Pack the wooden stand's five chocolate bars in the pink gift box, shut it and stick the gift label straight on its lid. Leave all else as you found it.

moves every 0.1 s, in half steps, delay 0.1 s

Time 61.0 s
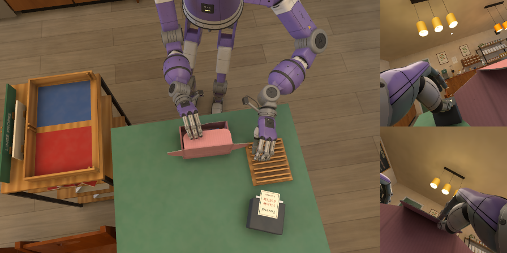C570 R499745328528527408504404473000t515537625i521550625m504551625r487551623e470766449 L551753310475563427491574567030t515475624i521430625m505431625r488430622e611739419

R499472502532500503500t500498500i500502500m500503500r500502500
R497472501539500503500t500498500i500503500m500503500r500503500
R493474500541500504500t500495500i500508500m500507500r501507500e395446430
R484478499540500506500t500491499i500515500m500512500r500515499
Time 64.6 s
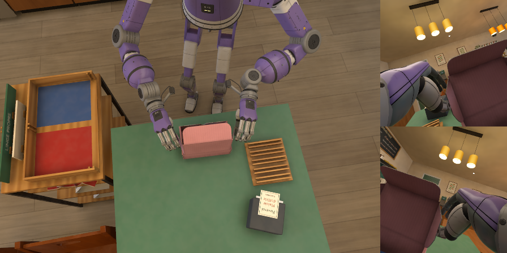C570 R479755323542563435507426433030t516524624i521569625m503570625r488570622e425751437 L536755329474563427492574567031t515477625i521430625m505431625r488430622e608746425

Lt501499500
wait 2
R503502499 Lt501499500
Rt500499500
Lt501499500
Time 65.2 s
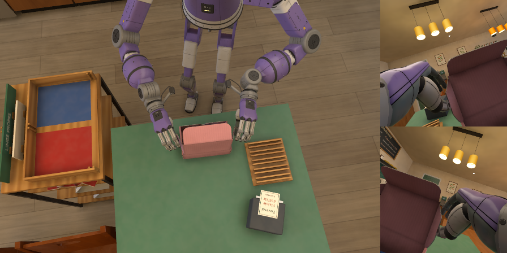C570 R479755323542563435507426433031t516524624i521569625m503570625r488570622e425751437 L536755329474563427492574567031t515476625i521430625m505431625r488430622e608745425

hold
hold
R502498494515500503500t500493500i500506500m501506500r500506500 L500498493516500501500t501505500i500495500m499494500r500495500
R502496487531500504500t500488500i500509500m501509500r500508500e476458461 L501498488531500504500t501510500i500491500m499491500r500491500
R501494484538500505500t500488500r500507500e474446450 L500496483538500505500t501511499
